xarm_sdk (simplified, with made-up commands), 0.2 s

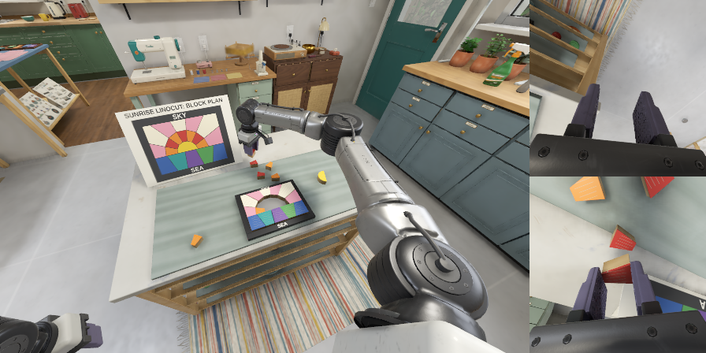R 554 -569 835, 0 0 -100, 4 100 0, 32. L 520 131 821, 0 0 -100, 35 94 1, 42. Base. Head -60 47. Camera 200 -69 1324, 34 -59 -74, -87 -50 0
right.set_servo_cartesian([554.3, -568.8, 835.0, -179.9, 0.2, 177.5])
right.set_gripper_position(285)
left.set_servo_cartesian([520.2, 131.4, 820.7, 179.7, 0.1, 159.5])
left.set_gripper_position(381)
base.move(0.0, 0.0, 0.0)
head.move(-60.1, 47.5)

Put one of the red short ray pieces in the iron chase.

right.set_servo_cartesian([531.3, -541.7, 837.8, -180.2, 0.0, 168.0])
right.set_gripper_position(232)
left.set_servo_cartesian([520.3, 131.6, 820.7, 179.6, 0.1, 159.5])
base.move(-0.2, -0.1, 0.0)
head.move(-60.0, 47.5)
